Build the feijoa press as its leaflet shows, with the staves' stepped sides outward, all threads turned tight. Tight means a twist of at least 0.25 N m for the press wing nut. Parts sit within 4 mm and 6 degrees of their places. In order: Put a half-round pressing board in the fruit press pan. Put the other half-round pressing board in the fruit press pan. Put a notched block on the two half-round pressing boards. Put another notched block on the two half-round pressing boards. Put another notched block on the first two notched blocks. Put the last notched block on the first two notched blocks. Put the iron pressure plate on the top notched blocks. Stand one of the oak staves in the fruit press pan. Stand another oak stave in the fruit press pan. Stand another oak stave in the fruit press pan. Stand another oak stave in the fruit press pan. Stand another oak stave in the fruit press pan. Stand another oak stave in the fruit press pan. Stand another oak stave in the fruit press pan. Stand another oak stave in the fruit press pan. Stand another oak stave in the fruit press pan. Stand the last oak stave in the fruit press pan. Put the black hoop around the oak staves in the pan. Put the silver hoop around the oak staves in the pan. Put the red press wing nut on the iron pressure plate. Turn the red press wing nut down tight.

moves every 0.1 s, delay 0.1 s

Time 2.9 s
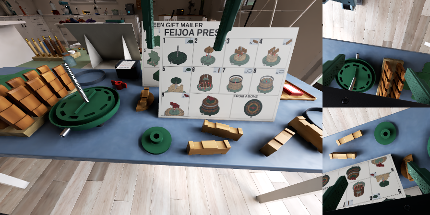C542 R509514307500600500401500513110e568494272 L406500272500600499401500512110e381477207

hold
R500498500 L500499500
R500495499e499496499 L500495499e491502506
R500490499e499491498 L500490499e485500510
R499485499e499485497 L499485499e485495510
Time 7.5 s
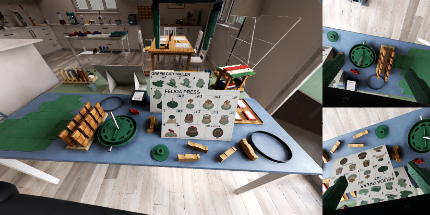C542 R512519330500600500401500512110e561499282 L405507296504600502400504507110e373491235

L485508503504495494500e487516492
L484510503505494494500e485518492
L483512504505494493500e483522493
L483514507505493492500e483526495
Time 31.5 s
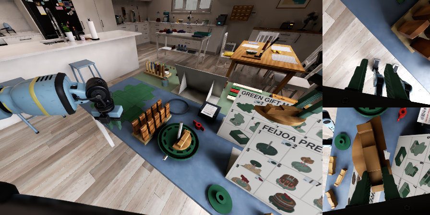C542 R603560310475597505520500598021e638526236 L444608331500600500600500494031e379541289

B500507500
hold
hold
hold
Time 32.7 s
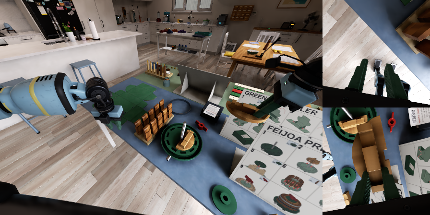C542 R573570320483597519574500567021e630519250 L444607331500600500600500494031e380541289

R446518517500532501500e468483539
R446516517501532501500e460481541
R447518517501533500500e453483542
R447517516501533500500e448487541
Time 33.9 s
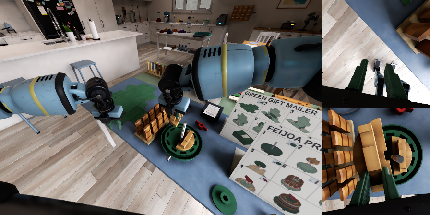C542 R511597338515597521583499444021e565518291 L444607331500600500600500494031e380541289

R505555495
R509553492500501500500
R508540494
R505526496
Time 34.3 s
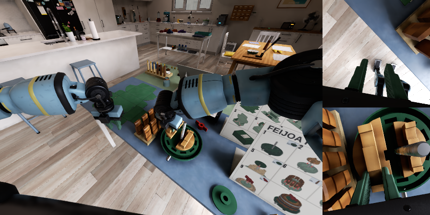C542 R512620335516597520579500439021e563529294 L444607331500600500600500494031e379541289

R502512498
R501504499
hold
hold
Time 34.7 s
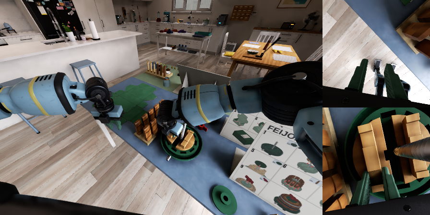C542 R513625335516597521579500439021e564531294 L444607331500600500600500494031e380541289

R503501498
R506503496
R508506495500499500500
R508509495
R505509497
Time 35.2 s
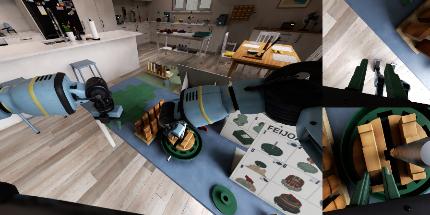C542 R516627333516597521580500440021e566531294 L444607331500600500600500494031e379541289

R502507499
R500505499
hold
hold
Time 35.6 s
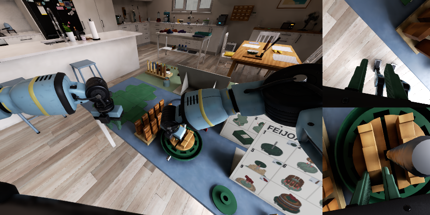C542 R517629333517596522580500440022e566532294 L444607331500600500600500494031e380541289

R500502500
R500500500500500500500
hold
hold
hold
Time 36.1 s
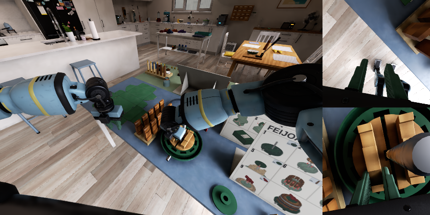C542 R517629332517596522580500440021e566532294 L444607331500600500600500494031e380541289

R500500500500500500510
hold
hold
hold
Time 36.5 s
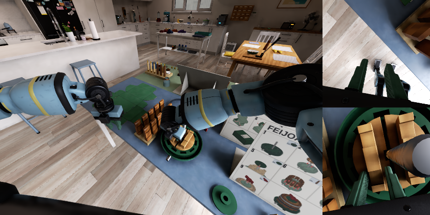C542 R517629332517596522580500440031e566532294 L444607331500600500600500494031e380541289

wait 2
R500490500499500501500
R500478498498500501500
R502463487498500502500
R506456471496500503500
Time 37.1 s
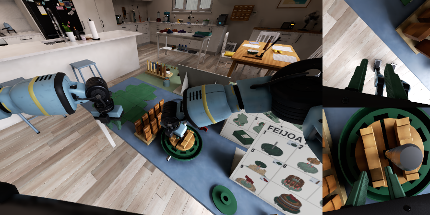C542 R517620330515597520580500440031e569526293 L444607331500600500600500494031e380541289

R518464458493500505500
R532481452490500507500e552480481
R547496470489500508500
R554504494489500508500
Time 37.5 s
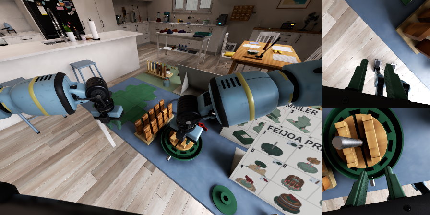C542 R529610315506599508580501440031e590518286 L444607331500600500600500494031e380541289

R546508507491500506500
R530505510495500503500
R513502506
R504500502
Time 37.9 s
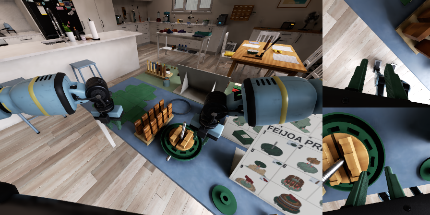C542 R543612317499600500580500440031e602523281 L444607331500600500600500494031e379541289

hold
hold
R500500500
B501503495
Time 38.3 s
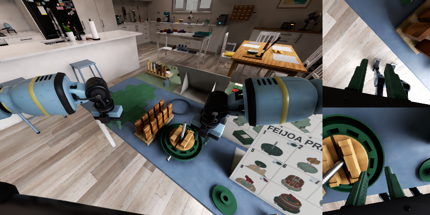C542 R544612317500600500580500440031e603523281 L444607331500600500600500494031e379541289

B502508486
B504515475
B507521466
B509525458
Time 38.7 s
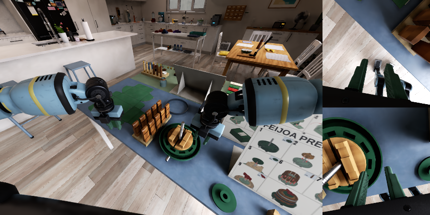C542 R543612317500600500580500440031e602523281 L444607331500600500600500494031e379541289

B510529452
B510532446
B511534442
B512535440
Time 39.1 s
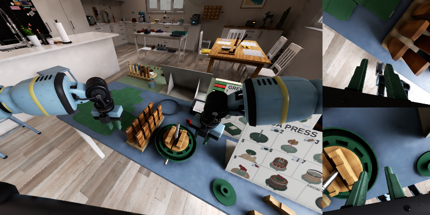C542 R544612317500600500580500440031e603523281 L444607331500600500600500494031e380541289

B513535440
B512534443
B511532446
B509529451
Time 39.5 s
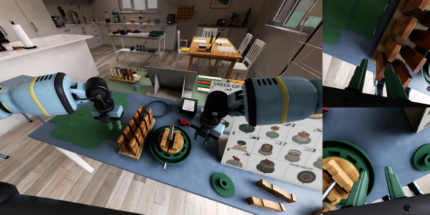C542 R544612317500600500580500440031e603523282 L444607331500600500600500494031e380541286

B508525458
B506520467
B505514475
B503508485
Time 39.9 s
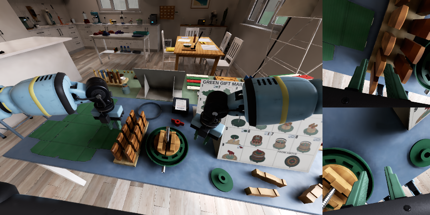C542 R544612317500600500580500440031e603523280 L444607331500600500600500494031e380541289

hold
hold
hold
hold
